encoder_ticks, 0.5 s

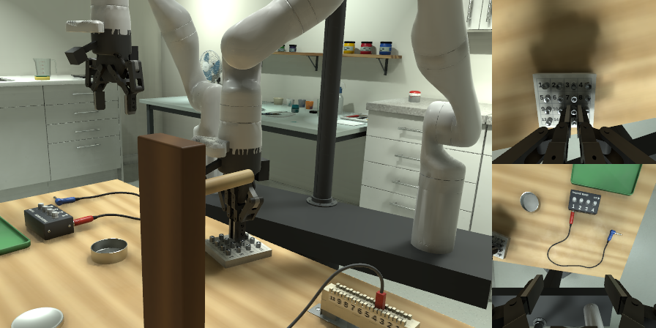R joints -18 27 -49 81 20 81 148, 495 -224 230, 0 0 -100, 0 -100 0, 85. L joints 10 41 -36 92 28 56 150, 481 74 43, 1 0 -100, -41 -91 0, 8. Camera 1087 494 347, -81 -54 -25, -56 83 3
1848,2351,1488,2970,2276,2975,3737,85,2159,2514,1644,3096,2365,2680,3753,8

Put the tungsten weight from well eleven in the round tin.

1848,2351,1488,2970,2276,2975,3737,85,2180,2521,1630,2971,2347,2792,3779,0
